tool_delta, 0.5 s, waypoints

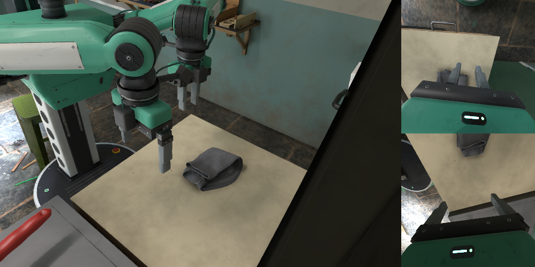R -87 365 391, 0 100 -1, 73 0 -68, 109. L -8 394 619, -1 100 -1, 68 1 73, 35. Base. Camera 1399, 4 63 78, 100 -6 0

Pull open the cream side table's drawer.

R499504503500500500500 L496499503500500500500 B468493533
